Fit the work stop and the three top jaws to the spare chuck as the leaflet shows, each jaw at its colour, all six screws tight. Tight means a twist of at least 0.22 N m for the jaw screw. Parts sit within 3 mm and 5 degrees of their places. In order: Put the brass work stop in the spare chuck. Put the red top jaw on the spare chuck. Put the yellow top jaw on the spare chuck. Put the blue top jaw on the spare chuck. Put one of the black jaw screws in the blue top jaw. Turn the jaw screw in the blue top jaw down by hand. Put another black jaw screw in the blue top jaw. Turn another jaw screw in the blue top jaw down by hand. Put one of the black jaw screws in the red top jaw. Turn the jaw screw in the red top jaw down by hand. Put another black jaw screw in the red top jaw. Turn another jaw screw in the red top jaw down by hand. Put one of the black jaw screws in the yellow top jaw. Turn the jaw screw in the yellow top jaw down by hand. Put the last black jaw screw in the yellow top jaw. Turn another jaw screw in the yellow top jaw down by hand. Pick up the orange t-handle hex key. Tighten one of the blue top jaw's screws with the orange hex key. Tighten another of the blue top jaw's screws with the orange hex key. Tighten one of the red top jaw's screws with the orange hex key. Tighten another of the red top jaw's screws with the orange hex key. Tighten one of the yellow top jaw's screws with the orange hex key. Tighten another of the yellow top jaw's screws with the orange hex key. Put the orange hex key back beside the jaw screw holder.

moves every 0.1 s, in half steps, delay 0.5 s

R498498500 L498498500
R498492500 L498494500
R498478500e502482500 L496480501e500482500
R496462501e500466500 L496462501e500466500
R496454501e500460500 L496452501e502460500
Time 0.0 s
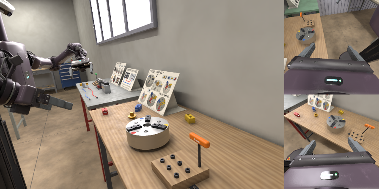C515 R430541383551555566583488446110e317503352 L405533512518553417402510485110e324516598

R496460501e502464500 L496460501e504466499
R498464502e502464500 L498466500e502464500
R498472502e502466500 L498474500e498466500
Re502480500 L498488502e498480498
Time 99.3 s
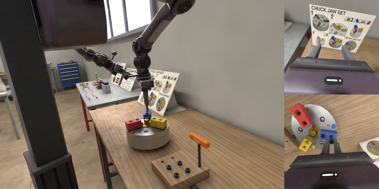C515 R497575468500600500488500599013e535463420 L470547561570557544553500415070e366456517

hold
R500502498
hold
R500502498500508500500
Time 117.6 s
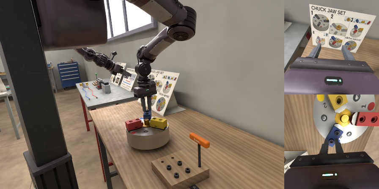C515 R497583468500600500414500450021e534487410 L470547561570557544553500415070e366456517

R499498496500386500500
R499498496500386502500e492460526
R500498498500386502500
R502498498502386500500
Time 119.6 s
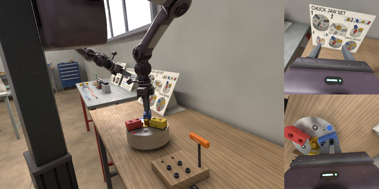C515 R497583468500600500539500592014e532465423 L470547561570557544553500415070e366456517

R499500496500614502500
R499500496502614500500
R499500496500614500500
R499500496500616500500
R499500496500616500500
R499500496500614500500
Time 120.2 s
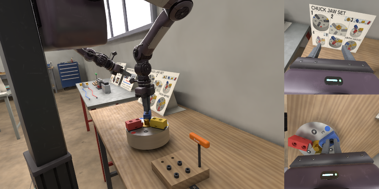C515 R497583468500600499568500573013e533469421 L470547561570557543553500415070e366456517

R499500496500614500500
R497500496500614500500
R497500496500616500500
R497500496500616500500
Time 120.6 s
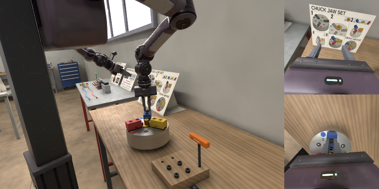C515 R497583468500600500600500505013e535478415 L470547561570557543553500415070e366456517

R497500496500614500500
R497500496500614500500
R497500496500614500500e491512497
R498500498500614500500e498498502
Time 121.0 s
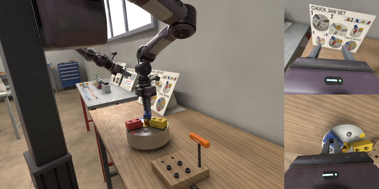C515 R497583468500600500560500420013e534486410 L470547561570557543553500415070e366456517

R498500498500614500500e499498504
R498500498500614500500e498500502
R498500498500616500500e496504501
R498500498500616500500e498502500
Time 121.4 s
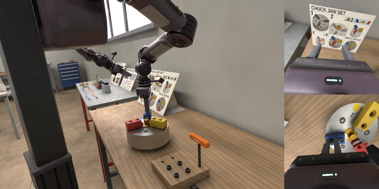C515 R497583468500600500488500401013e532493406 L470547561570557543553500415070e366456517

R500500498500614500500e498498502
R500500498502614500500e498500502
R500500498502616500500
R500500498500608500515
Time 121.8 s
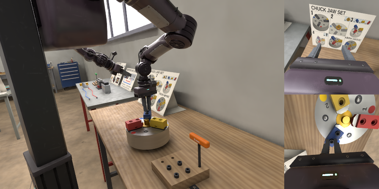C515 R497583468500600500411500455013e532493406 L470547561570557543553500415070e366456517

R500500498500566500509
R500500498500522500500
hold
hold
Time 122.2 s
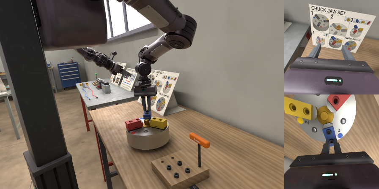C515 R497583468500600500408500539013e532493406 L470547561570557544553500415070e366456517

R499498496502500500500
hold
hold
hold
